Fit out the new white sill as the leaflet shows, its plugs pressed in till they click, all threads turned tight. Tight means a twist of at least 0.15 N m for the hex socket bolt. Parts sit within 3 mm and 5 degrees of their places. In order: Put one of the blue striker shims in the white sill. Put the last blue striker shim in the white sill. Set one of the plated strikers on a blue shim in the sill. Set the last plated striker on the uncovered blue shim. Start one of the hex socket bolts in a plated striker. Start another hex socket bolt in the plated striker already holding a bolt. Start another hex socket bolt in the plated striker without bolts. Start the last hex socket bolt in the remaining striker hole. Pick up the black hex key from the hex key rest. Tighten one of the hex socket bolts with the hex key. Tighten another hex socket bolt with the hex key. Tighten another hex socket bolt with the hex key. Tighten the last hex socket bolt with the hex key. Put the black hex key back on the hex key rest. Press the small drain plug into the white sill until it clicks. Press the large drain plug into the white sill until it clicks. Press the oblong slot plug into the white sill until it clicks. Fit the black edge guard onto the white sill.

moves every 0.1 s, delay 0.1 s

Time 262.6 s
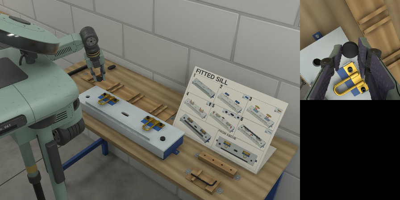C536 R435709587505598521594488532027e354675537

R475492471485500503500e492480478
R485499482491500502500e496484484
R493504491495500501500
hold
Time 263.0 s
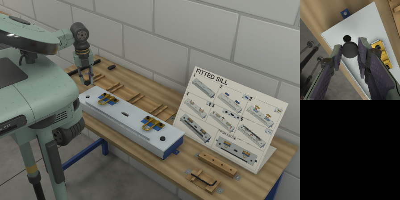C536 R425706575501600502594499533027e349667528

R499502500
hold
hold
R500513500
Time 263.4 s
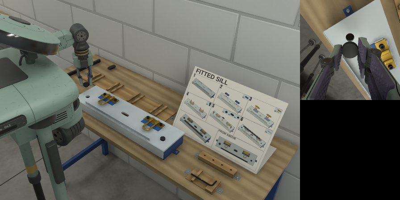C536 R424707574500600500594500533027e349668527

R500526500
R500533500501501501500
R500532501
R500526500
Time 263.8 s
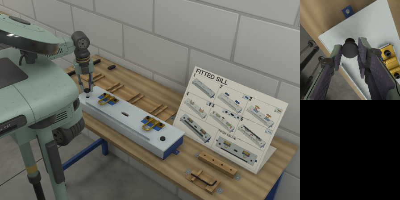C536 R424718574499600500595501532027e348671528

R500517500
R500507500
hold
hold
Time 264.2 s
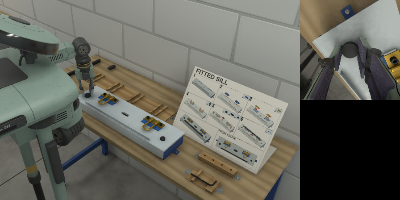C536 R424723574499600501595500532027e347674528

R500504500
R500506500
R500507501
R500507501
hold
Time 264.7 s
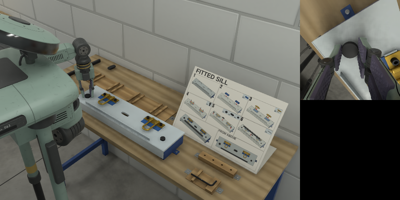C536 R424724574500600501595500532027e347675528

hold
R500503500
R500501500500500500515
hold
hold
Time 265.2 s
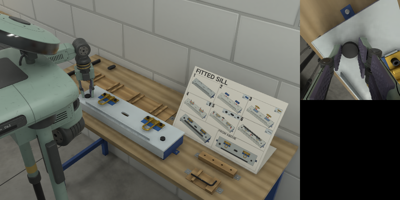C536 R424724574500600500595500532028e347675528

hold
hold
hold
R500489501
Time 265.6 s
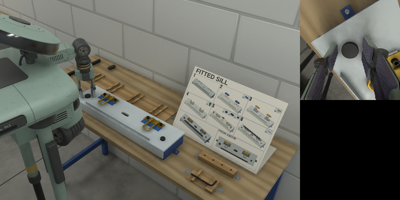C536 R424725574500600501595500532042e347675528

R502478501501501500500
R508472504504506498500
R516475509507511497500
R525484514510517497500
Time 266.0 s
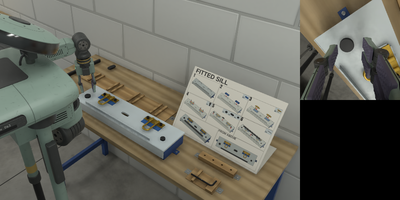C536 R425717575501600503596498529042e348672528

R532493517514522496500
R537499520518525496500
R539500521520526498500
R541500522521527500500
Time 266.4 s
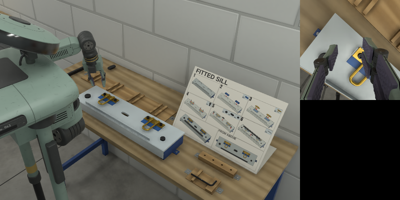C536 R439713582510597523599491495042e351674534

R542500522522527501500
R540500521523526502500
R540500521524525503500
R541500521524524505500
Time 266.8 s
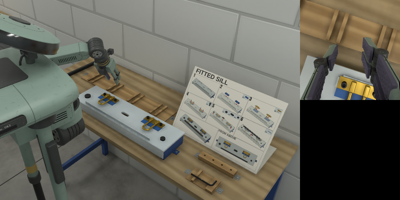C536 R456713591521586546590501456042e356676541

R540502521523521506500
R539511520518516505500
R537520519513511504500
R528522514
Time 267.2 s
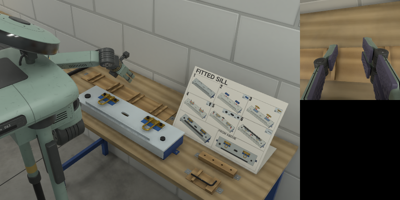C536 R473715600530573562575523437042e364677548

R518518509
R507510505
hold
hold
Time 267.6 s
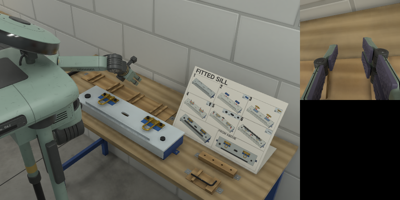C536 R480721603531571564573526437042e371680554

hold
hold
B500503500
B499508500
R500500500 B498515500
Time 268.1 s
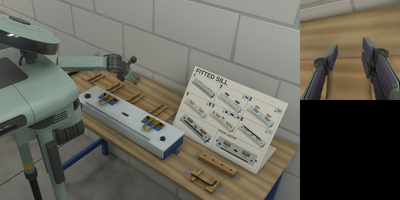C536 R479721603531571564573526437042e371680554

B498521500
B498527500
B497531500
B496535500
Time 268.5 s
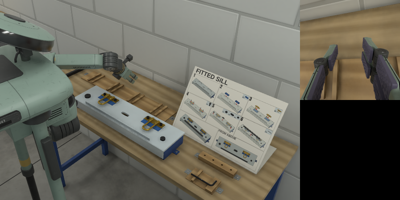C536 R474721609531571564573526437042e365680560

B496539500
B496541500
B496543500
B495543500
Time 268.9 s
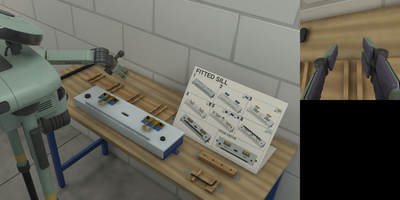C536 R462721619531571564573525437042e353680571

B495543501
B496542501
B496540500
B496538500
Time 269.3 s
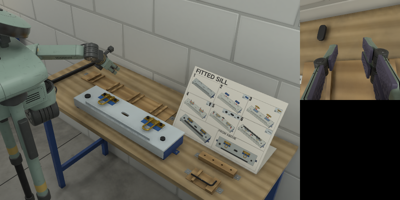C536 R450721630531571564573525437042e340680583

B497533500
B497529500
B498525500
B498518500
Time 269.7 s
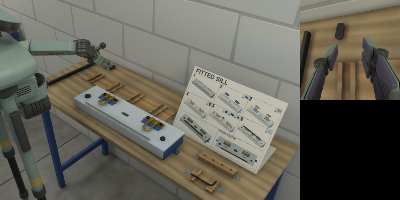C536 R438721642531571564573525437042e329680593

B499512500
B499506500
hold
hold
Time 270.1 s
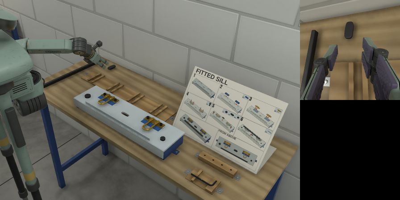C536 R434721646531571564573525437042e325680597

hold
hold
hold
R503503507495500501500
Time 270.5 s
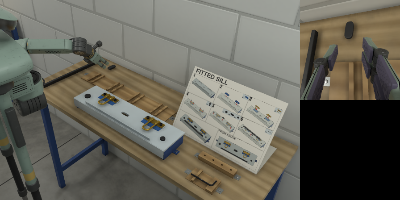C536 R434721646530571564573525437042e325680597

R506506515489501503500
R510511526482502505500
R512513532477503506500
R513514533475503506500
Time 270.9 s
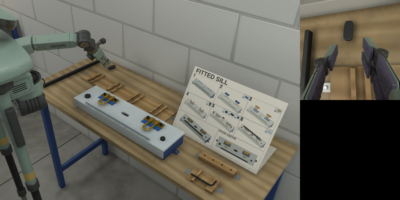C536 R437725653527583549571517431042e331680600

R513514530477503506500
R511518524483502504500
R509521516491501502500
R505520510497500501500
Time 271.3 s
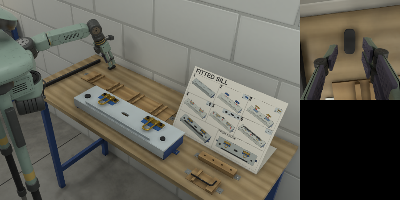C536 R441730663522595522567502426042e348683608

R504515505500500500468
R501508502
R500503501
hold
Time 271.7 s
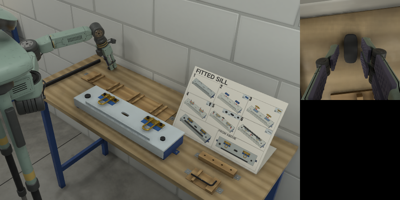C536 R443737666522596519567500426034e352687610

hold
hold
hold
hold
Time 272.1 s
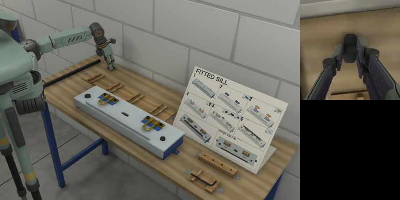C536 R443737666522596520567500426022e351687610

hold
hold
R501488498
R502476495501501500500
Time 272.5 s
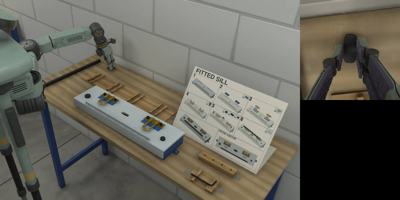C536 R443737666522596520567500426022e351687610

R504471484503505500500
R507475471506509499500
R511481457509513498500
R513484447511517498500
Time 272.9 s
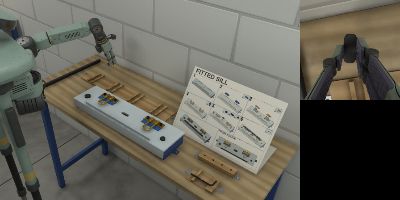C536 R445727660524594523562503422022e349681608

R514487443512518498500
R515487440512518499500
R515487440512518500500e493492495
R516487440511518501500
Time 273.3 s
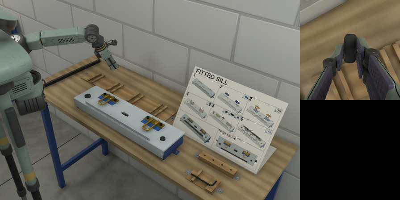C536 R451720634534588533539519410022e341677604

R515488440510518503500
R515489440508517505500
R515489437506518507500
R515490438504518509500e533486506
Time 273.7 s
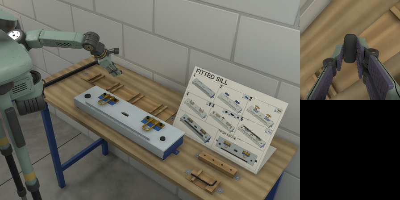C536 R457715609538585536515533407022e343671603

R515490439502518511500e543493510
R515491441499517513500e548494510
R514491442496517514500e556500509
R514491441494518515500e559500506
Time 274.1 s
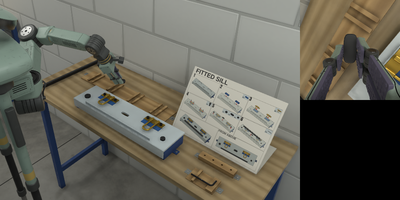C536 R462711583533590529485535408022e359666606

R514493442493519515500e558496500
R513493443492519515500
R513492441490519514500
R512493445489517513500
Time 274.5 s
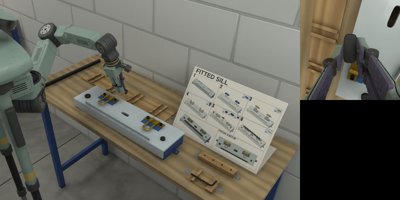C536 R468708559518598513455520413022e383664606

R511494452490516511500
R509496461492513508500
R506501476495508504500
R502505489497504502500
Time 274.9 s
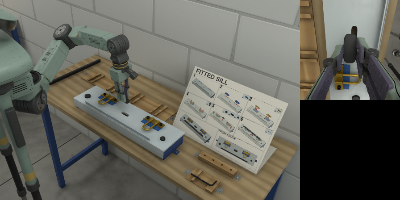C536 R472706540505600498436502423022e402663602

R501505497
R500502499
hold
hold
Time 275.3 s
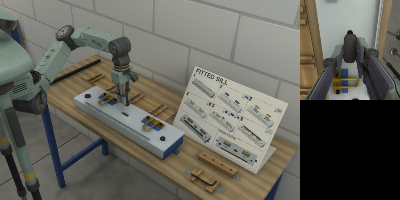C536 R472707539504600496434500425022e405665601

R500509500500499500500
R500519501
R501528501500498500500
R500531501500498500500
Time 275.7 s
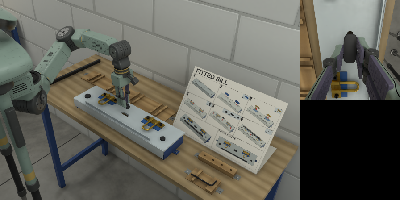C536 R472712539504600496435500424022e405666602

R500526500
R500516500
R502507498
R503503498
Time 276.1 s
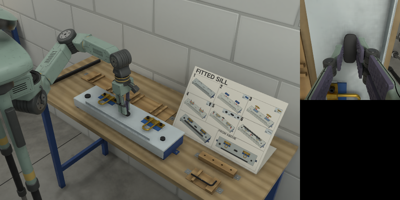C536 R472721539504600497437500423022e405670603

R502502499498500497500
R501504500496500494500
R500506500494500493500
R501506501494500493500
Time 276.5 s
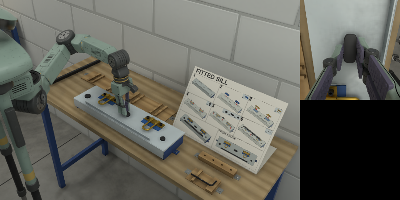C536 R472722539508599493437500423022e403672605

R501506500
hold
hold
R502507500498500498500
R501509500496500495500
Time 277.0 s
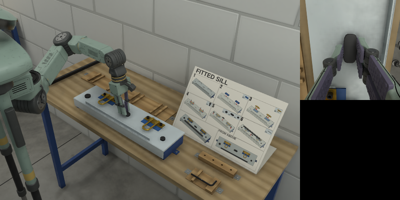C536 R471722539513599489436500423022e399675607

R500510501495500494500
R500511501495500495500
R501512501496500497500
R501512500498500498500
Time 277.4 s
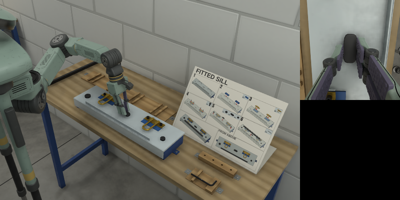C536 R471723540520597483436500423022e393680610

R501512500499500499500
hold
hold
R502511500
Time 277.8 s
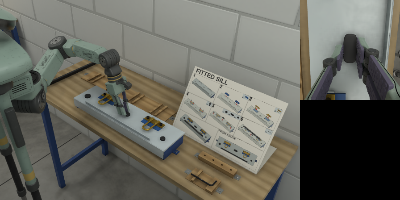C536 R471724540523596481436499423022e391683611

R502513500
R502514500
R502515500
R502516500
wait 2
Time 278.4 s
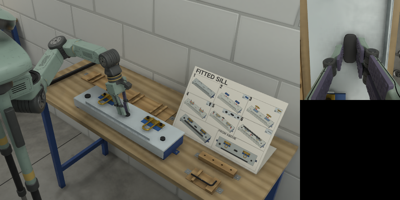C536 R471724540522596481436499423022e391683611

R502509500
R502503500500500501514
R501502500
R501502499
hold
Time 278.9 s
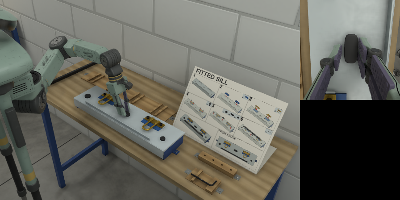C536 R471724540521596481436499423032e391682610

hold
hold
R499491501500499499500
R498481503501498500494
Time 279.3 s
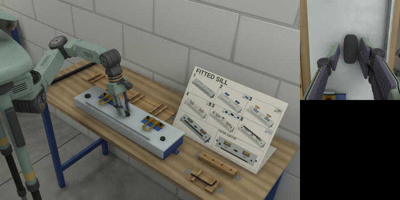C536 R471724540521596481436499423035e391682610

R492477511502495501500
R485482519503491501500e480490501
R475490531505486501500
R469496538506483502500
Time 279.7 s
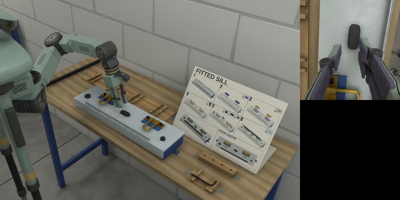C536 R467715546523596486444501417030e387678610

R465499543507481502500
R463499545507479501500
R462499547507478501500
R464499545507479500500
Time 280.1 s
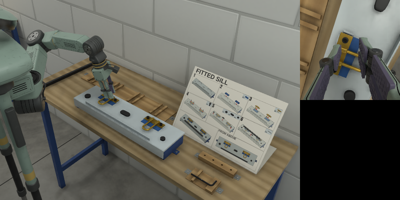C536 R452715564523597502470509405030e366675610

R464500546507479500500
R463500546506480499500
R462500547506479499500
R462500546505479499500e455509482
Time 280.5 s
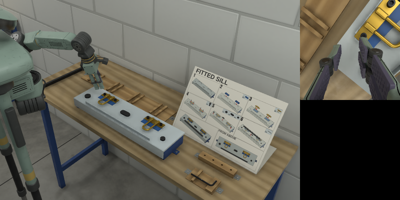C536 R437714583521596517499518402030e344675605

R463500545505479499500
R462500547504479498500
R462501547504480498500
R462501547504479498500
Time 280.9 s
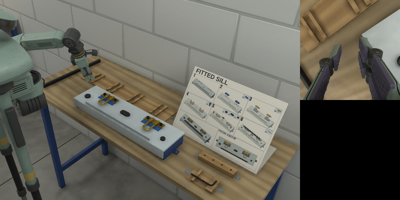C536 R421714603517594528529523407030e326678597

R462501546503479498500
R462501547503479498500
R461501548504480497500
R463502545504481497500
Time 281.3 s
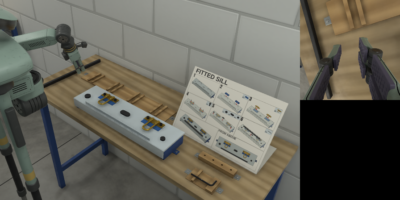C536 R405715622511593536556525421030e313682588

R466506542503483497500
R469511539503486498500
R477515529
R486515518501497500500
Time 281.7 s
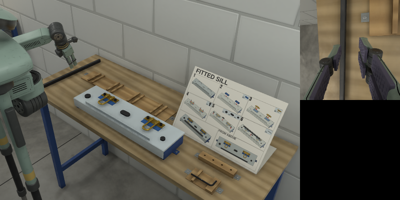C536 R391718639506591542573525436030e307686582

R495509508
hold
hold
hold
hold
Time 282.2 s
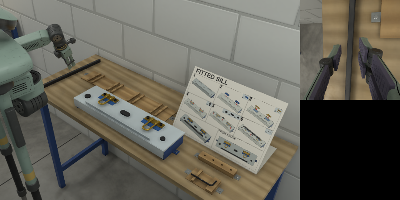C536 R389721642505591542574525437030e306688581

R501501500
hold
R501500499
hold
hold
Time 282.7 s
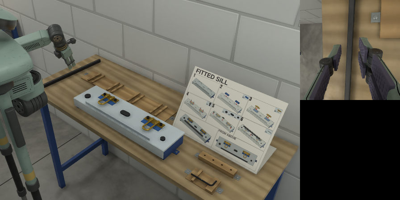C536 R389721642505591542573525437030e306688581

hold
R501505506493500501500
R502510513485500502500
R504515520477500502500
